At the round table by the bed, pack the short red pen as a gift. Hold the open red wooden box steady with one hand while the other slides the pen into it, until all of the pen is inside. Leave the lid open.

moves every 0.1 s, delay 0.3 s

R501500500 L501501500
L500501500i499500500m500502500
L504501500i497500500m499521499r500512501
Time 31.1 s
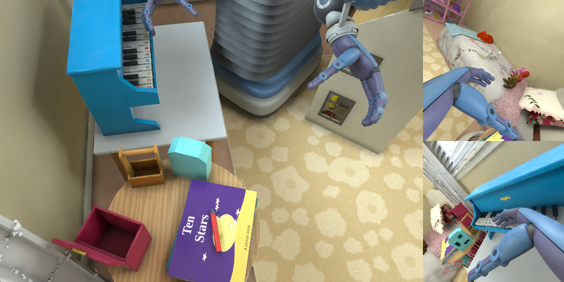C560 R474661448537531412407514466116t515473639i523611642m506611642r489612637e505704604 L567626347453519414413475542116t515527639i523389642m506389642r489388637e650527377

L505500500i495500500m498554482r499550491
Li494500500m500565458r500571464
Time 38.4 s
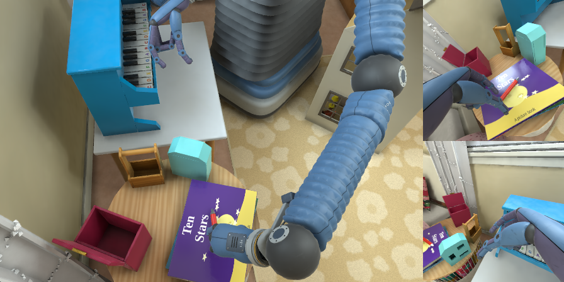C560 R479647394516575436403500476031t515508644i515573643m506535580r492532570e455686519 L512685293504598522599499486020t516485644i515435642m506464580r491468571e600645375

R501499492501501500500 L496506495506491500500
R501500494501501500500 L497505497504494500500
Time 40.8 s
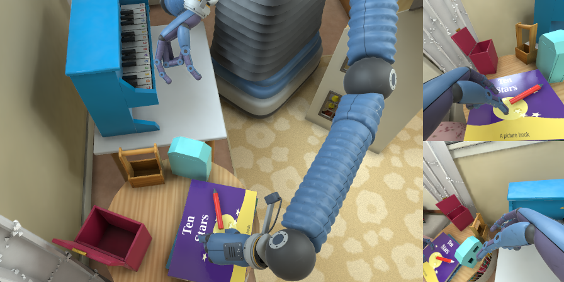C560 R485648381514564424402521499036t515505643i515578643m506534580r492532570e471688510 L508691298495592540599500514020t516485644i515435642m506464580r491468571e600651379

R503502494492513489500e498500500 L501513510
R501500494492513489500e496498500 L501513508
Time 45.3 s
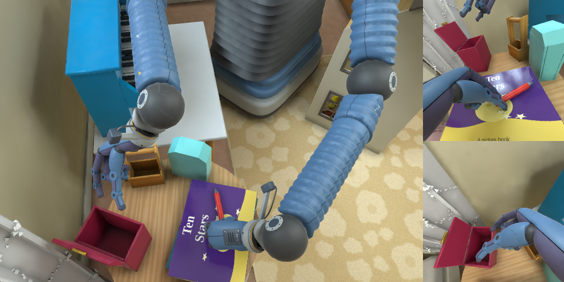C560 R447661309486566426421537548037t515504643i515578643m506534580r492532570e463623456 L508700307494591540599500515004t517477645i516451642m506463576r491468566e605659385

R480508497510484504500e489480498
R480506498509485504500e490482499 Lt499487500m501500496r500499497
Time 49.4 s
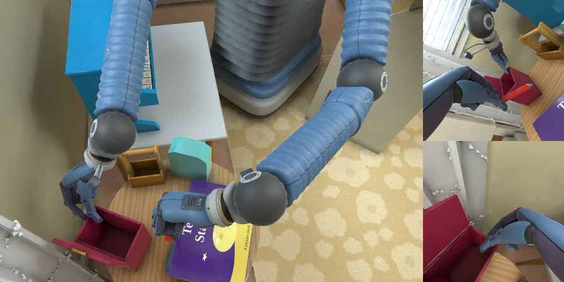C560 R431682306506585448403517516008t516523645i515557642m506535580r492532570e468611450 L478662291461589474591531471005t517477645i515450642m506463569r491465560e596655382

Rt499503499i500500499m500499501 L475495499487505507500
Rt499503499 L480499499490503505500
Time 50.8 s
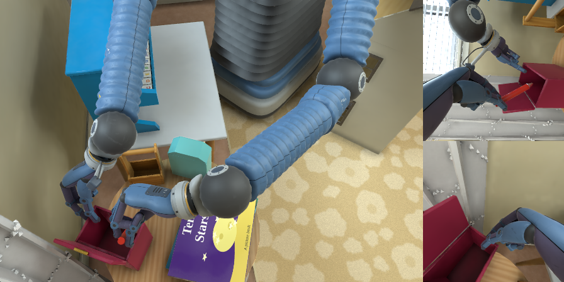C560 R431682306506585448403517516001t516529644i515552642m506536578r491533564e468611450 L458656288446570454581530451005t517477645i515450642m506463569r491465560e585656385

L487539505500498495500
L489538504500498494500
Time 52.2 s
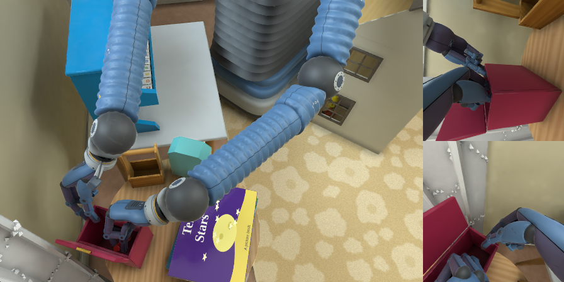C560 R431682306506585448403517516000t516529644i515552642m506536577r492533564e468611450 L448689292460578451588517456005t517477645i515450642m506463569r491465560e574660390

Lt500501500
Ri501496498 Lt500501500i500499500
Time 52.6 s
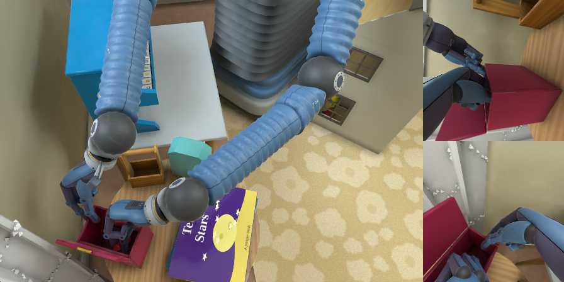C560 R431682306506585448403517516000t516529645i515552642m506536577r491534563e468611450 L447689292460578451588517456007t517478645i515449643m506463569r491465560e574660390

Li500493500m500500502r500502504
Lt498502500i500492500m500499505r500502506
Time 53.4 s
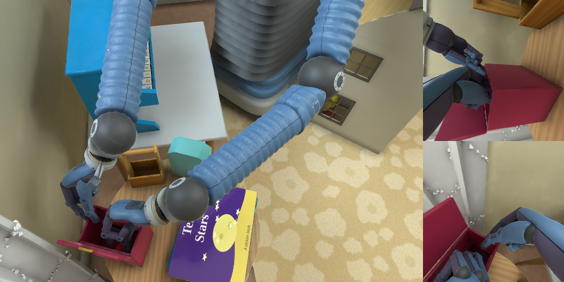C560 R431682306506585448403517516000t516529645i516552642m506536577r491534562e468611450 L448689292460578451588517456015t516482645i515439643m506464574r491468568e575660390

Rt499502500i500498499m500500498 L502495505
Rt500499500i500499500m500500499 L503488510
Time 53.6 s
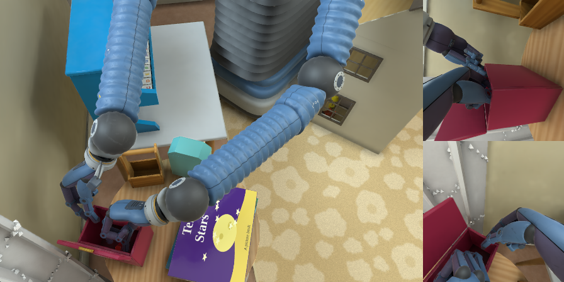C560 R431682306506585448403517516000t516529645i516552642m506536577r491534562e468611450 L448689292460578451588517456015t516481645i515439643m506464575r491468570e575660390

Ri500501500m500500499 L507479513m501500502
Rt500499500m500500499 L511472512
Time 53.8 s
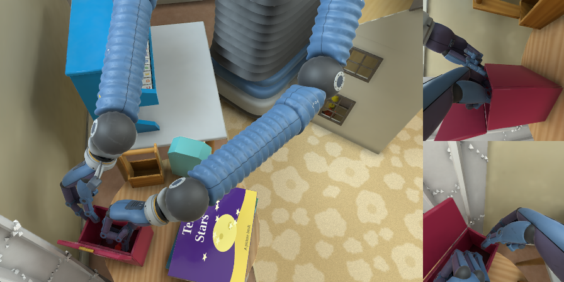C560 R431682306506585448403517516000t516529645i516552642m506536577r491534562e468611450 L448689292460578451588517456014t516480645i515439643m506464576r491469570e575660390

Rt499499500i500501500 L517467508
Rt499498500i500502500m500500499 L522464502m500500502
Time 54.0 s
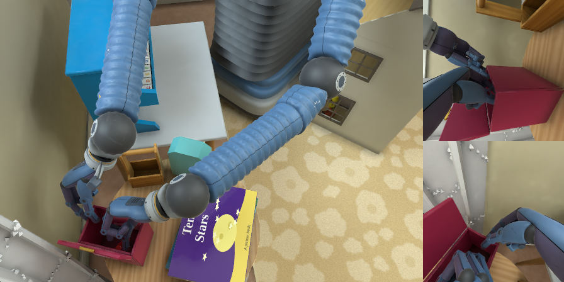C560 R431682306506585448403517516000t517529645i516552642m506536577r491534562e468611450 L448687294461578451588517456014t516480645i515439643m506464576r491469570e576661390

Rt499494500i500505500 L526464493
Rt499491500i500510500m500499501r500499504 L529466486
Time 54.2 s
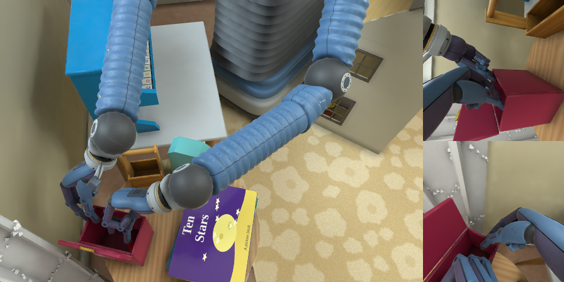C560 R431682306506585448403517516001t517528645i516553642m506536577r491534562e468611450 L450681297461578451588517456014t517480645i515439643m507464576r491469570e580662390

Rt498489500i499512500r500498506 L530469481
R501500500t498488499i499512500m500499502r500498506 L529472479
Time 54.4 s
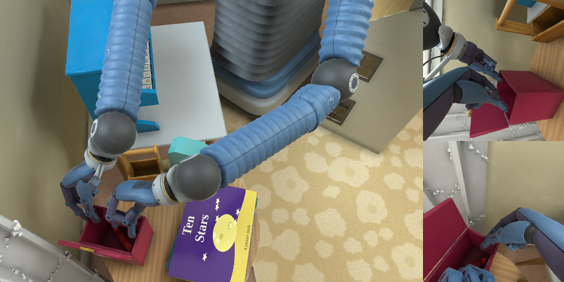C560 R431682306506585448403517516002t517527645i516554642m506536577r491534562e468611450 L455673298461578451588517456014t517480645i515439643m507463576r491469570e585661388

R501495500t498492499r500499504 L526476480
R500488501m501500501 L523480482
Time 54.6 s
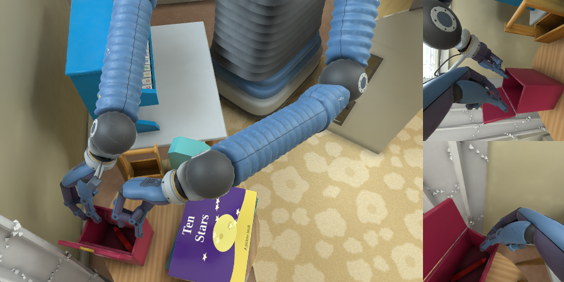C560 R431682306506585448403517516009t517523645i516559642m506535578r492533563e468611450 L460666295460578451588517456014t517480645i515439643m506463576r491469570e589659386

R500480501 L518485486
R500476500 L514489489
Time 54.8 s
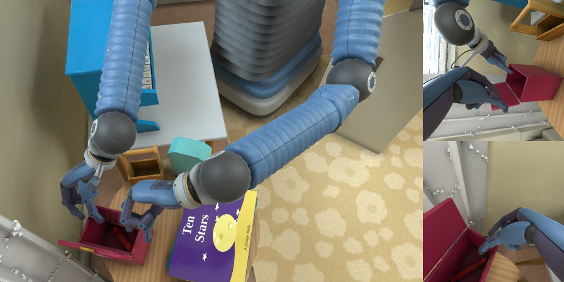C560 R431682306506585448403517516020t516516645i515567642m506534579r492531568e468611450 L466660290460578451588517456014t517480645i515439643m506463576r491469570e592656383

R500474500m500500501 L508494494
R499475501e480489506
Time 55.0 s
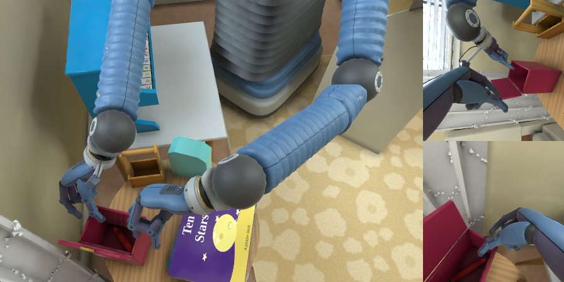C560 R431680306506585448403517516023t516514644i515571642m506534579r492531570e465611451 L471655286460578451588517456014t517480645i515439643m506463576r491469570e594653381

R500478501e483490505
R500484500r500500501e489493505
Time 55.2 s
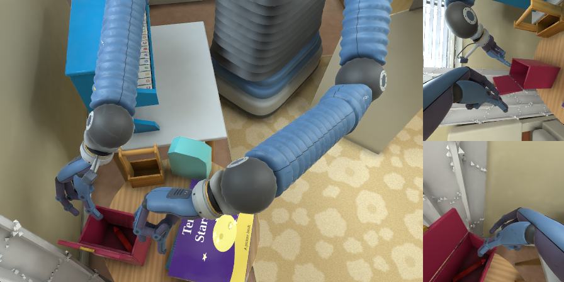C560 R431674306506585447403517516023t516514644i515571642m506534580r492531570e462609452 L474652284460578451588517456014t517480645i515439643m506463576r491469570e595651380

R502491500500499500500
R501497500
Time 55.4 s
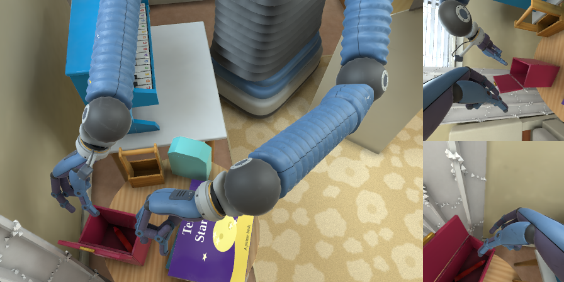C560 R431669306506585447403517516024t516514644i515571642m506534580r492531570e459606452 L475652283460578452588517456014t517480645i515439643m506463576r491469570e595651380

hold
hold
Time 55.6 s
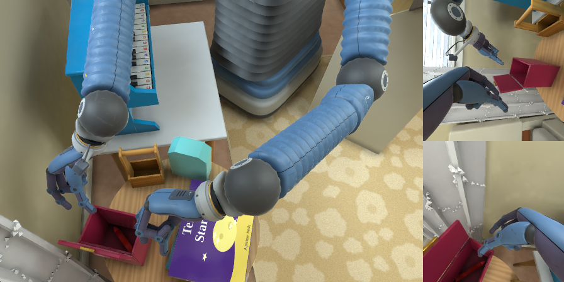C560 R430665306506585447403517516024t516513644i515571642m506534580r492531570e457605453 L475652283460578451588517456014t517480645i515439643m506463576r491469570e595651380

hold
hold
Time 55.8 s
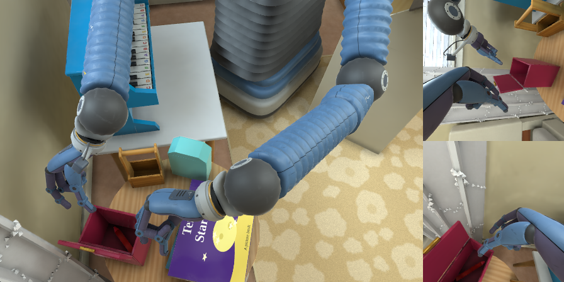C560 R430665307507585448403517515024t516513644i515571642m506534580r492531571e456604453 L475652283460578451588517456014t517480645i515439643m506463576r491469570e595651380

hold
R500500500
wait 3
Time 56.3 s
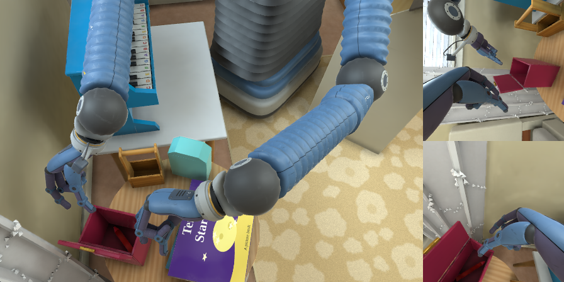C560 R430664306507585448403517515024t516513644i515571642m506534580r492531571e456604453 L475652283460578451588517456014t517480645i515439643m506463576r491469570e595651380

hold
hold
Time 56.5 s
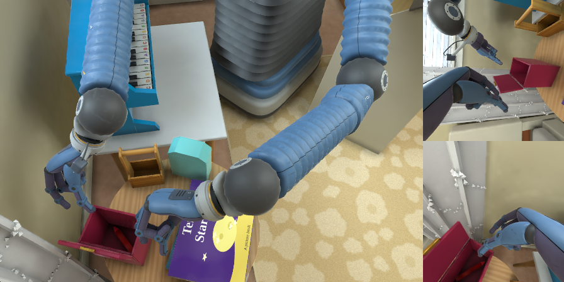C560 R430664306507585448403517515024t516513644i515571642m506534580r492531571e456604453 L475652283460578451588517456014t517480645i515439643m506463576r491469570e595651380

hold
hold
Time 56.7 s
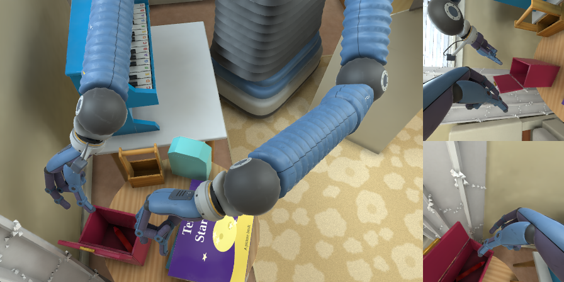C560 R430664306507585448403517515024t516513644i515571642m506534580r492531571e456604453 L475652283460578451588517456014t517480645i515439643m506463576r491469570e595651380

hold
hold
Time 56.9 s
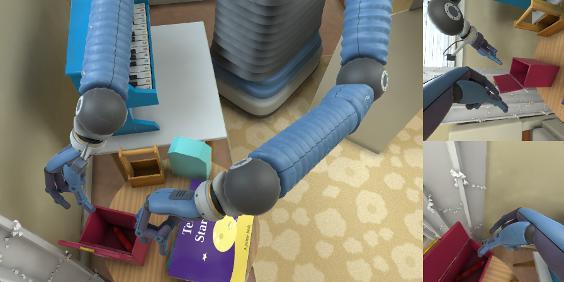C560 R430664306507585448403517515024t516513644i515571642m506534580r492531571e456604453 L475652283460578451588517456014t517480645i515439643m506463576r491469570e595651380

hold
hold
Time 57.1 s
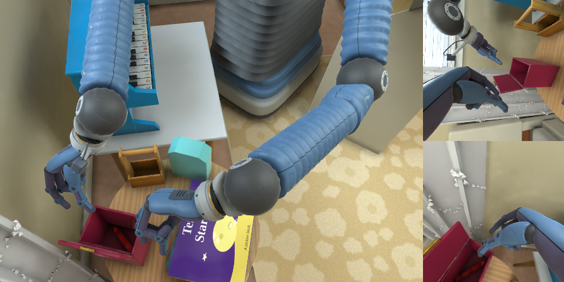C560 R430664306507585448403517515024t516513644i515571642m506534580r492531571e456604453 L475652283460578451588517456014t517480645i515439643m506463576r491469570e595651380

done
